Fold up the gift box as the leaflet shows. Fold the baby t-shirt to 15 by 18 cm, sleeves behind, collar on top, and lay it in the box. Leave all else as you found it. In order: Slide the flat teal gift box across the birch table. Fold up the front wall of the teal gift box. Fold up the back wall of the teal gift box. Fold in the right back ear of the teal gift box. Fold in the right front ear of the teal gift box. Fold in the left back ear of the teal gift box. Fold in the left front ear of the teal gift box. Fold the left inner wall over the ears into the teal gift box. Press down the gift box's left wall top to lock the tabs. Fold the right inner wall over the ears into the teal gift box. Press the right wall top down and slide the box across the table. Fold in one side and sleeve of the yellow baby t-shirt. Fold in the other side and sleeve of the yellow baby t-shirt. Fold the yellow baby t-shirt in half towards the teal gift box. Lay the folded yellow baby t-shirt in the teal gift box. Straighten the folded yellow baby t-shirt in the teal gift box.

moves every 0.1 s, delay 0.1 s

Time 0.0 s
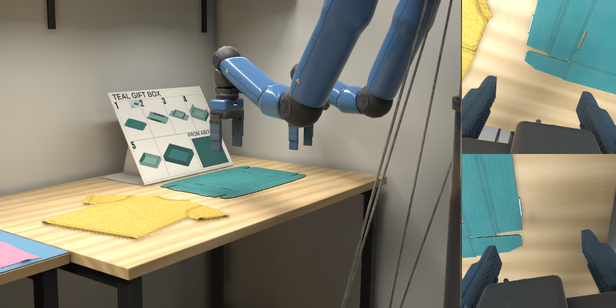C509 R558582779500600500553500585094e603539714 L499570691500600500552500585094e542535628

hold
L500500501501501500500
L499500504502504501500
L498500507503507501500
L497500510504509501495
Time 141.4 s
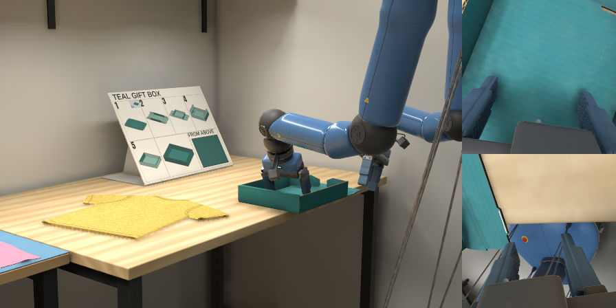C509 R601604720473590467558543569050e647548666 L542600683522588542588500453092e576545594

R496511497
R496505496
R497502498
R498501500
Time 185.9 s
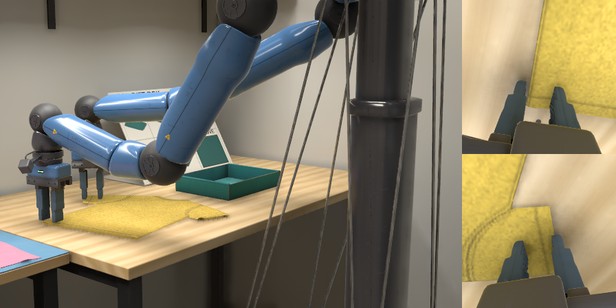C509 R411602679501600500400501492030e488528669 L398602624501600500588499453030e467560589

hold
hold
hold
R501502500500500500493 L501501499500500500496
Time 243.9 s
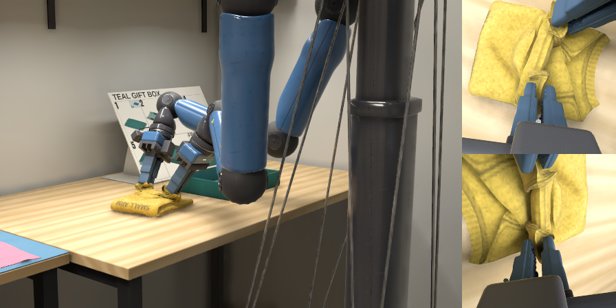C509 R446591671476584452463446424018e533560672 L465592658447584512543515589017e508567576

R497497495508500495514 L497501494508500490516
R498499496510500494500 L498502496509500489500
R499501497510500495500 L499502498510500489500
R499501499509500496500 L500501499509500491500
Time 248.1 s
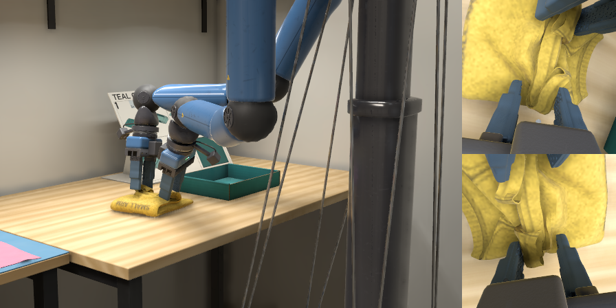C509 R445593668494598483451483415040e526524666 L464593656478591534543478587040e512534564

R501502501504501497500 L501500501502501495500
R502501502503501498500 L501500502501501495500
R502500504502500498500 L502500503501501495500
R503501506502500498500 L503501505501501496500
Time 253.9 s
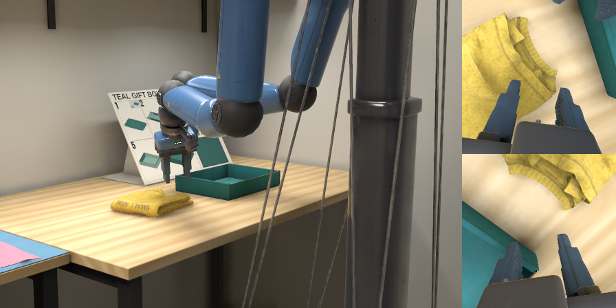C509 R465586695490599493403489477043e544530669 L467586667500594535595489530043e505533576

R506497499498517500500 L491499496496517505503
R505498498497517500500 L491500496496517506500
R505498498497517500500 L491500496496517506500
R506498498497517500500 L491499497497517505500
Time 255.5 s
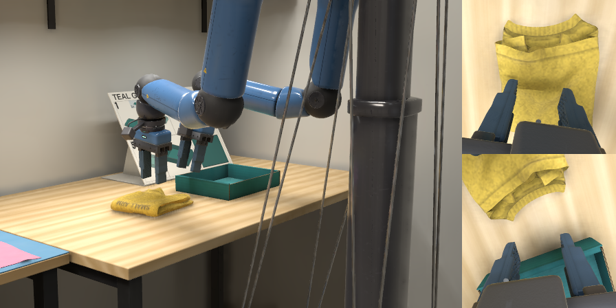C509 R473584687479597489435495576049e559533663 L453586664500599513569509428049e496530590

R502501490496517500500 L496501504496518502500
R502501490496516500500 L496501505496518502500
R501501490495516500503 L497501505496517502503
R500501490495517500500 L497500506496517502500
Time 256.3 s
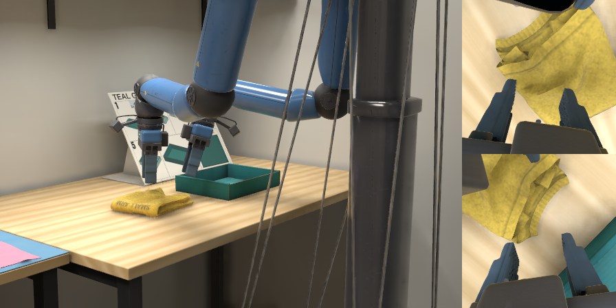C509 R474585679474596488482508598052e565534660 L449587669497600501522501402052e491526599

R499502490495516500500 L500501507496517501500
R499503490495516500500 L501501507496517501500
R498503490495515500500 L501501507495516500500
R498502491495515500500 L502501508495516500500
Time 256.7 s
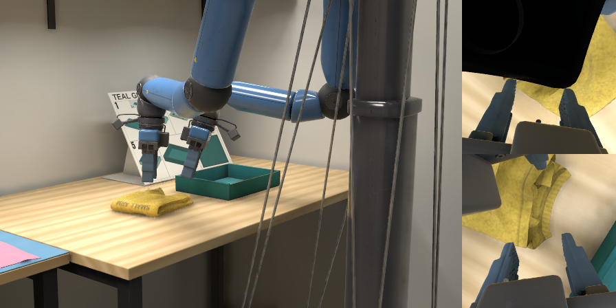C509 R474586674471595488507515599052e568534659 L449588672495600495495495400052e490524605

R498502491495515500500 L502501508496516500500
R497503492495515500500 L502501508496515500500
R497503492495515500503 L503501508496515500503
R497502492495515500500 L504501507495515500500
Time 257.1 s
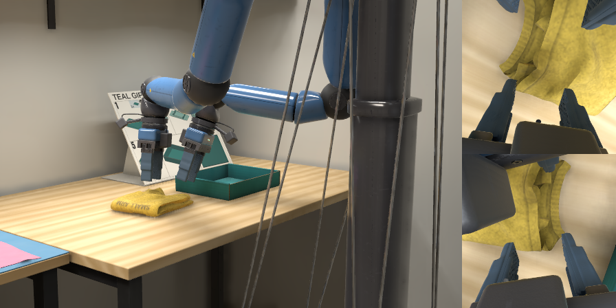C509 R472587670468594488530522593052e569534659 L450588676494599489471488405052e489520611

R497502492495513500500 L503500507496514500500
R498501496497507500500 L502500504498509499500
R500500499499502500500
hold
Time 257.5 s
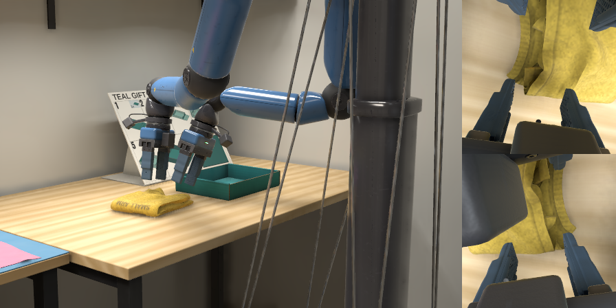C509 R471588667466593488546528584055e570534659 L451588679492599485453483413055e488518615

hold
hold
R500500500
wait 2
R499501499501500500500 L500502500
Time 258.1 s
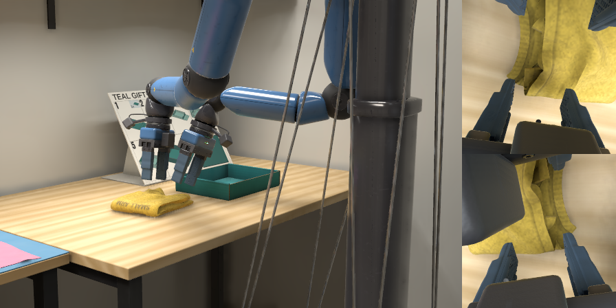C509 R471589667466593488546528584055e570534659 L451589678492599485453483413055e488518615

R499503498 L500504500499500501500
R499505498502501500500 L500505500
R499507498503501500500 L499507500
R499508497503500500500 L499509500
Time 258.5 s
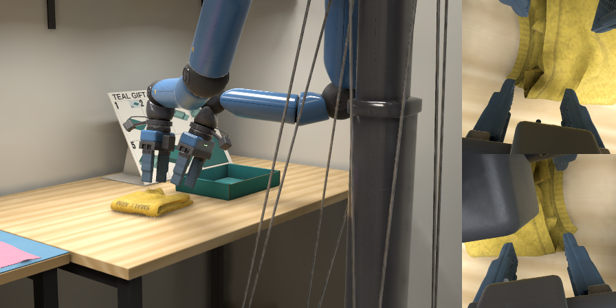C509 R471590667466593490547526585055e570534659 L451591678491598484453482414055e488517616

R499508497503500501500 L499509500499500500500
R499508499503500501500 L500509500
R500509500502500500500 L500509500
R500509500 L500509500
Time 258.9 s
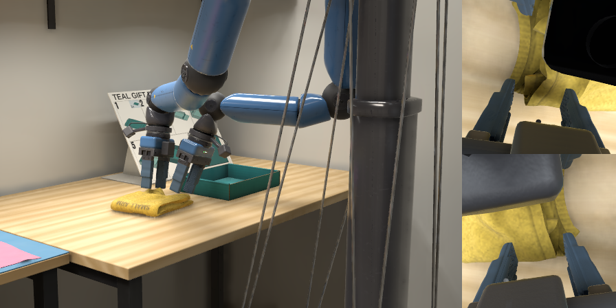C509 R470594666465594494546522586055e570534659 L451595678491598483453481414055e487516618

R500509500 L500509500
R500508500 L500509500
R501507499 L500508500
R500506499 L500506500
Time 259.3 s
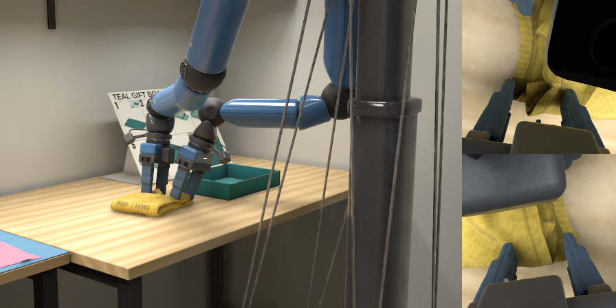C509 R470598666465594495547522586055e569534659 L451599678491598483453481414055e487514619

R500504500 L500504500500500500497
R500502500500500500497 L500502500500500500509
R501501500500501500496
R501500500500500500509
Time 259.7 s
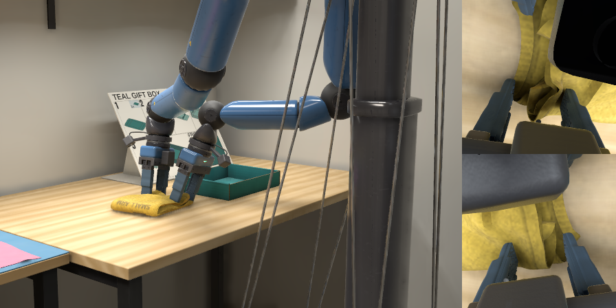C509 R470600666465594495547522586054e569534659 L451601678491598483453481414055e486513620

R500500500
hold
hold
hold
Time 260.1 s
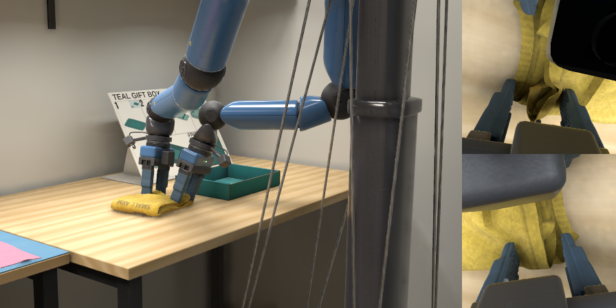C509 R470600666465594495547522586053e569534659 L451601678491598483453481414054e486513620

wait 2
R500501500 L500501500
R500502500 L500502500
hold
R499502499499500500493 L500502499499500501493
R499502498499500501500 L499502498
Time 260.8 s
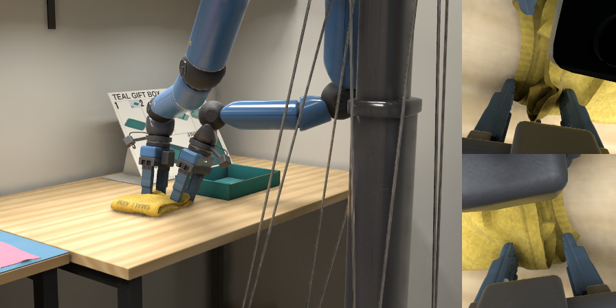C509 R470600666465594495547522586053e569534659 L451601678491598484453481414054e486513620

R499502497499500501490 L499503497498500501490
R498503497498500501500 L498503496
R498503497 L498503495497500501490
R498503497497500501500 L498502495497500501492
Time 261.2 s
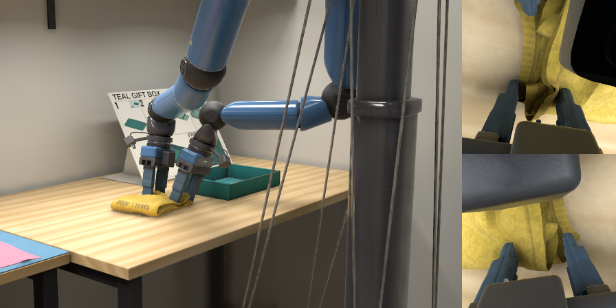C509 R470600665464593494546523585054e569534659 L451601678490598482453480414044e486513621

R498502497496500502490 L498502496497500501490
R498503497496500502500 L498502496497500502500
R499502497496500502494 L498501497497500502497
L499502497497500501500
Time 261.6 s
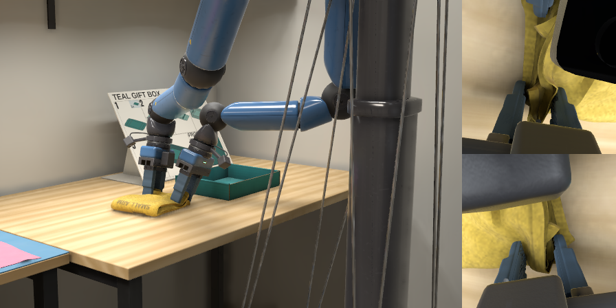C509 R469600664462592490546528584035e570534659 L450601677488597479454476415032e486512622

R499502499498500501500
L499502498
hold
hold
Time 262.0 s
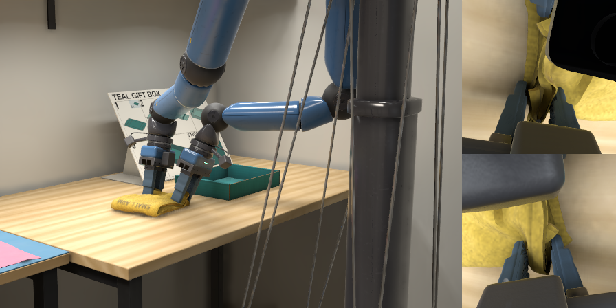C509 R469600664461591487545531584029e570534659 L450601676487596477454474415029e486511623

R498502498498500501495 L499502497498500500495
R497502497496500502490 L498501496497500501490
R497502496495500503490 L498501496497499502490
R497501497494500503492 L498501496497499502490
R497501497494500503500 L498500497497500501494
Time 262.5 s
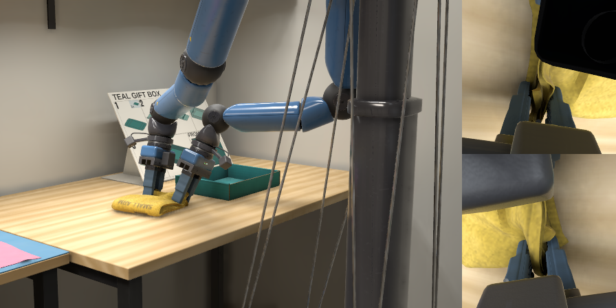C509 R469600663459590484545536582019e570534659 L450601676486596474455470416020e486510624

R497501497495500503490 L498500497497500501490
R498501497496501503490 L498500498498500501492
R498501498497500502492 L498501498499500500494
R499500498498500501494 L499501498499500500495
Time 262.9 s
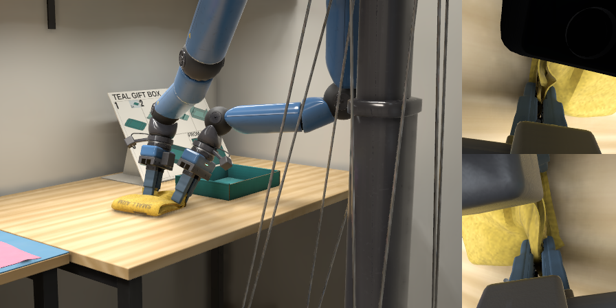C509 R468600662455586477543543579012e571534658 L449600674484594470456466417010e485508626

R499500499499500501494 L499501498
R500500499499500500495
R500501500500500500495
R500501500500500500495
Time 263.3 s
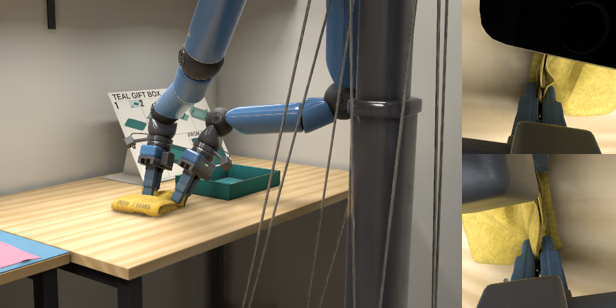C509 R468600661454585475543546578010e571534658 L449600674484594470455466417008e485508627

R500501500
hold
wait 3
R500498500 L500499499
R500496500 L500497499501500500500
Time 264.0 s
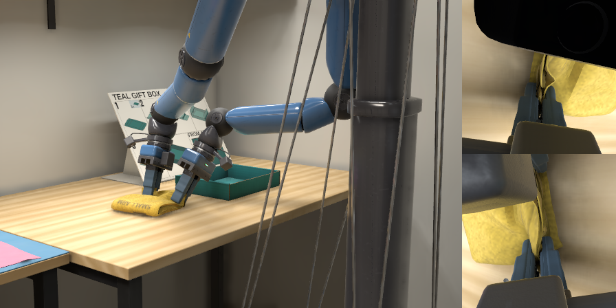C509 R468600661454585475543546578009e571534658 L449600674484594470455466417008e485508627

R500495500 L499495499
R500494499 L499494499
R500493499501500500500 L500493499501500500500
R500492500 L500492499
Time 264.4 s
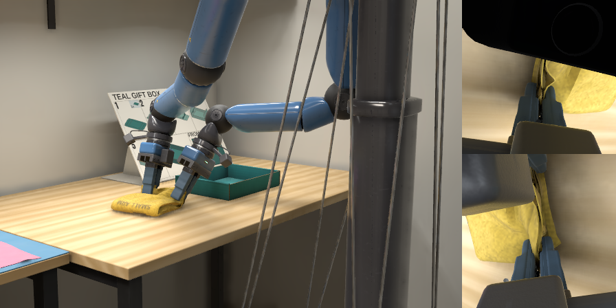C509 R468598661454585475543546578009e572534658 L448598674484594471455467417008e486511623

R500492499 L499492499501500499500
R499492499 L499492499
R499492499501500500500 L499491499
R500491499 L499491499501500500500
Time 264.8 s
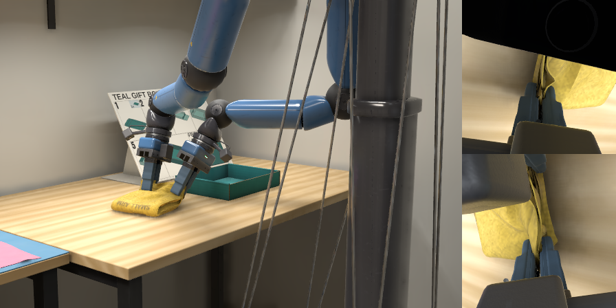C509 R468594661454585476543545578009e572533658 L448595673485595472455468416008e487514620

R500491499501500500500 L500491499
R499491499 L500491499501500500500
R499490498501501500500 L499490498501500499500
R499489498502501500500 L499489498502500499500
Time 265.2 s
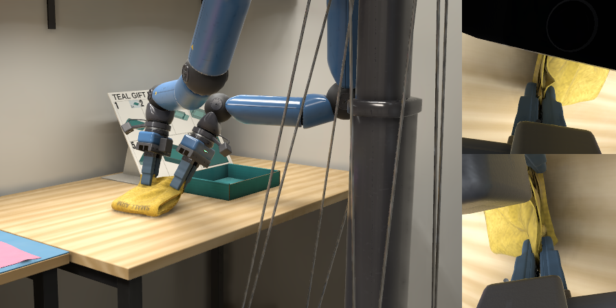C509 R467590661454586477543544579009e573533658 L448591673485595474455470416008e488516617

R499489498502500500500 L499489498502500500500
R499488498502500500500 L499489498502500500500
R499488498503501500500 L498488498
R499489498 L499488498501501500500
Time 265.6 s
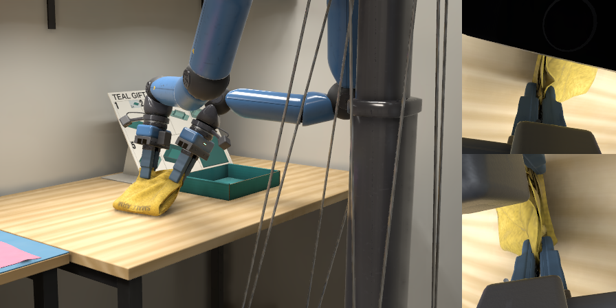C509 R467585660454587481544541580009e573533658 L448586672486596477455473415008e489519614

R499493498501500500500 L500493498
hold
R500499500
hold
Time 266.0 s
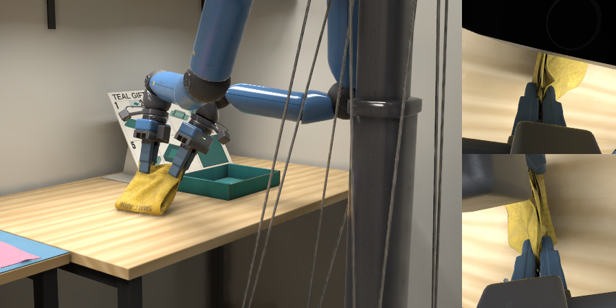C509 R467582659454587483544539581009e573533659 L447583671486597478454474415008e489520612

R500499500 L500498500501500500500
R500493500501500500500 L500492500502500500500
R500486500 L500486500502500500500
R501484500502500500500 L500483500503500501500
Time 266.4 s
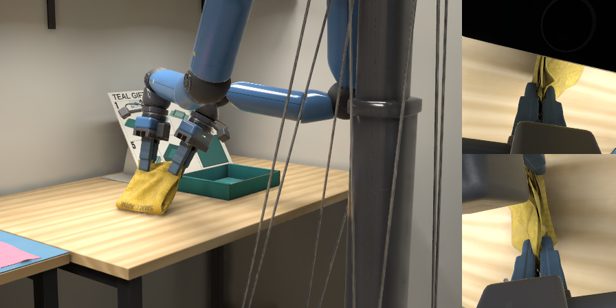C509 R467580659454587483544539581009e573533659 L447580672486597480454476415008e489520611

R501484501502501500500 L500484500503500501500
R501485501502501500500 L500485500503500500500
R501485501502500500500 L501484501503500500500
R500486501502500501500 L501485501503500500500
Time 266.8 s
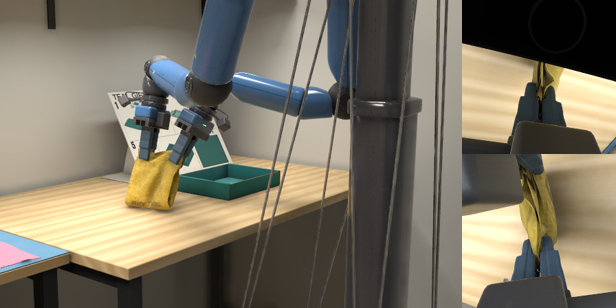C509 R467573660453587487545536582009e573533659 L447573672485598485454479414008e490522609

R501486501503501501500 L501486500503501500500
R502487501503501500500 L500486500503501500500
R501487501503501500500 L501486500503500500500
R501487502503501500500 L501487501504500501500
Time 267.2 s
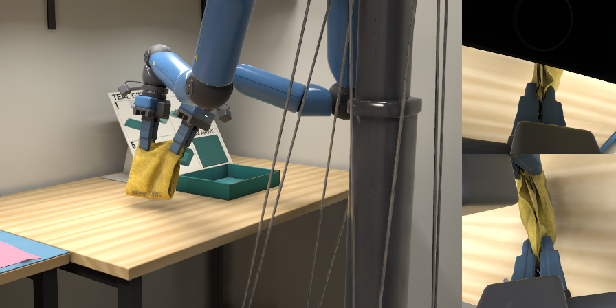C509 R467567660453588491545533583009e573533659 L448567672485598489453483413008e491522607

R503487503503501500500 L502487503504501501500
R504487504503501501500 L504487505504501500500
R505487506503501501500 L505487506504501501500
R505487507504501500500 L506487508504501501500
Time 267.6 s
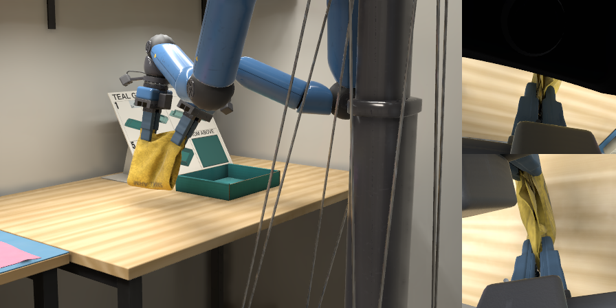C509 R469561662452587495546530583009e573533659 L449561674484599496452489413008e491523606

R507488508505501500500 L507487509504501501500
R507489509504501500500 L507488510504501500500
R508491510504502500500 L508491511504501500500
R509493511504502500500 L509493512505501500500
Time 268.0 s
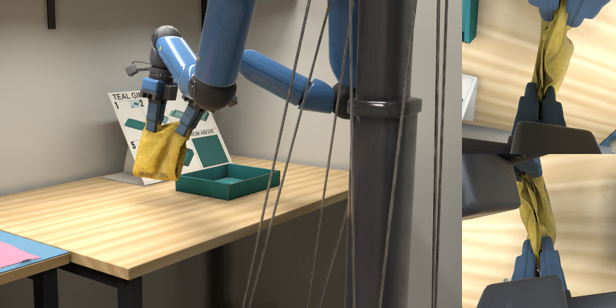C509 R471556666452587502548525584009e574533659 L452555678483599502451493413008e492523607

R510495512504502499500 L511495512505502499500
R512497513504502498500 L513497514504502499500
R515498515505503498500 L514498516504502499500
R518499518505503498500 L518499520505503498500
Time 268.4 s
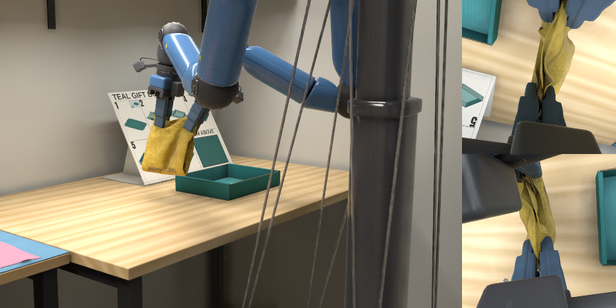C509 R476554671453588509551519584008e577533658 L457554684484598508449499414008e494523608

R520499521505503497500 L521499523506503497500
R523499523505504497500 L524499525505503498500
R525499525506504497500 L526499527505503498500
R525499526506503497500 L526499528506503498500
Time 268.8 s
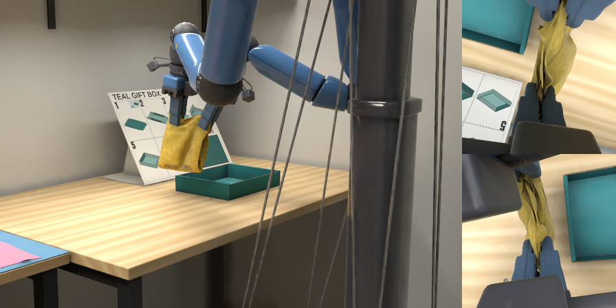C509 R486554681457589518556511582008e583532656 L467553694488598516445507417008e496521611

R525500526506503497500 L526499528506504497500
R525500526506503497500 L526500527505503497500
R523499525506503497500 L524499526505502497500
R521499523505503496500 L522499525505502497500
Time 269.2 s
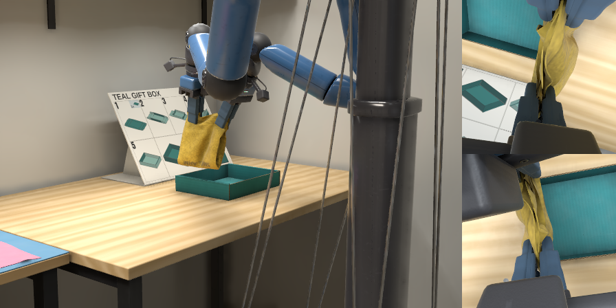C509 R497554693462589527559501581008e589531652 L478553706493597524442515420008e499519617

R519499521505502497500 L519499522505502498500
R516500519504501497500 L516500519504501498500
R514500517504501497500 L514499518504501498500
R514500517504501497500 L513499518504501497500
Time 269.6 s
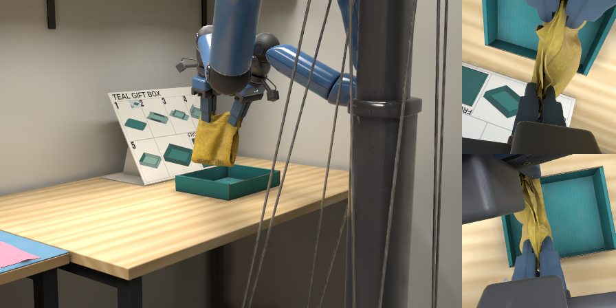C509 R505554702467588533561493579008e590530647 L487553716497595530441522422008e501516621

R514501516504501497500 L513501517504500497500
R513501516504500497500 L513501517504500498500
R513501516504500497500 L513501516504501498500
R513501515503501497500 L512501515503500498500
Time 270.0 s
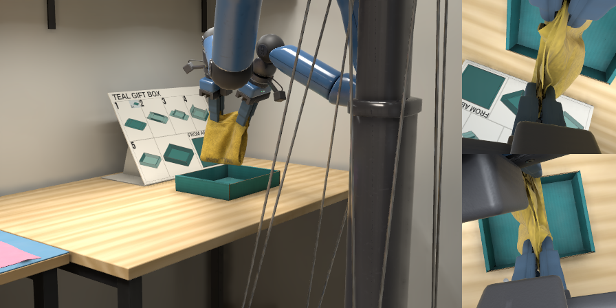C509 R511554709470588538561486578008e590529644 L492554724500594535441528424008e502513625

R512501514503501497500 L511501515503500498500
R511502514503500498500 L511502514503500498500
R511502514503500498500 L511502514503500498500
R510502513503500497500 L510502513504500498500
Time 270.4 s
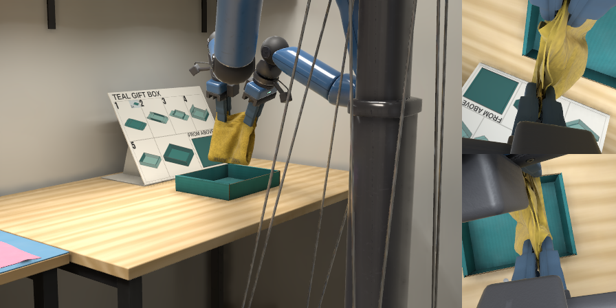C509 R516555716474587542560481577008e588529641 L498554730503592538442533425008e503511628

R509502512503500497500 L509502512504500498500
R509502511503500497500 L508502511503500498500
R509502510 L508502511502500498500
R508503510502500498500 L507503510502500498500
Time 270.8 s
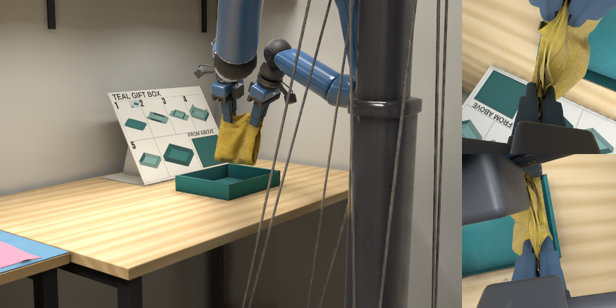C509 R520557721477586545559475577008e586529639 L502556736506590542443538427008e504508631

R506503509502500497500 L506503508502499498500
R504501505 L503502505502499499500
hold
R500500499
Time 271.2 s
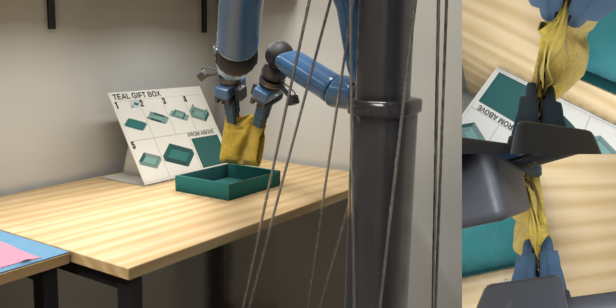C509 R522558724479586547559473576008e585530639 L504557739507589544445541427008e505506633

hold
hold
hold
hold
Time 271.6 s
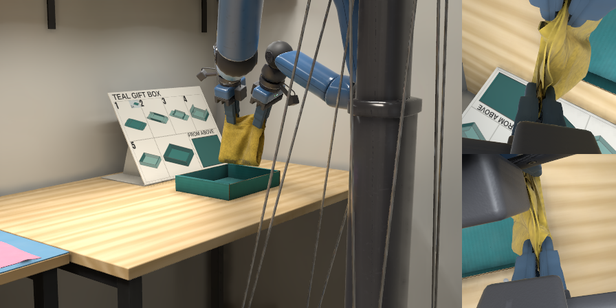C509 R522558724479586547559473576008e585529639 L504557739507589544445541427008e505506633

hold
hold
hold
hold
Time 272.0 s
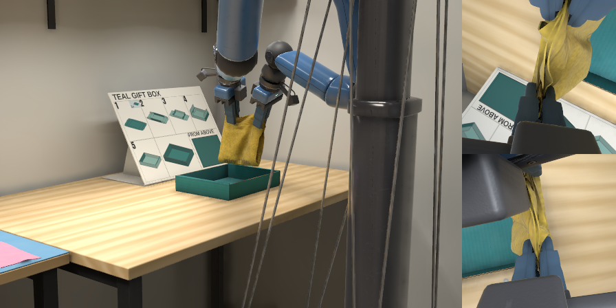C509 R522558724479586547559473576008e585529639 L504557739507589544445541427008e505506633

hold
hold
hold
R502501502502500499500 L502501503501500499500
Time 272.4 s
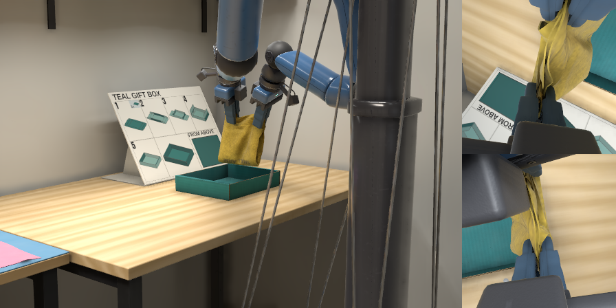C509 R522558724479586547559473576008e585529639 L504557739507589544445541427008e505506633

R504502504503500497500 L504502505502500498500
R504502505503500497500 L505503506502501498500
R504503505503500497500 L505504506502501498500
R504504504503501497500 L505503506503500497500
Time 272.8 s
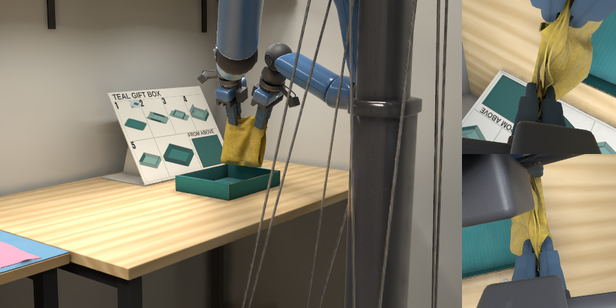C509 R523559726482585550558468575008e585529639 L505558741510588546445543429008e505505634

R503504504503501497500 L504504506
R503505504503500497500 L504505505502500498500
R504505504503500497500 L504505505502500498500
R504505504503500497500 L503506505502500498500
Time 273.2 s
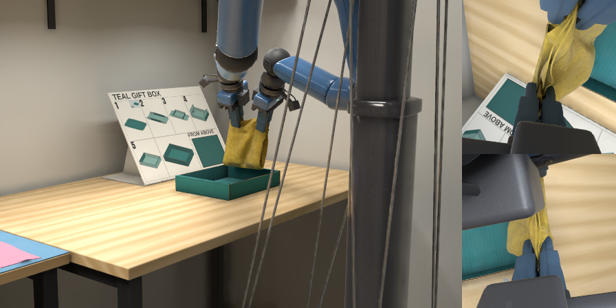C509 R525561728486583553556462573008e585529639 L507560743513586549447547430008e505504635

R503506503502500497500 L503506505502501498500
R503506503502500498500 L503506504502501498500
R502506503502501498500 L503506504502500498500
R503508503502501497500 L503508504502500498500
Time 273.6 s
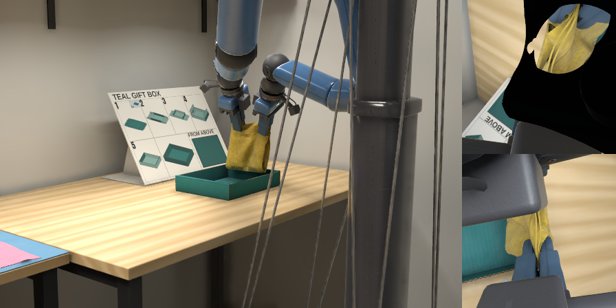C509 R526564730490582556555458572008e586529639 L509563745516585550447551432008e505503636

R503508503502500498500 L503509503502500498500
R502509502502500498500 L502509503502500498500
R502509502502501498500 L502509504502501498500
R502510502502501498500 L502510504502501498500
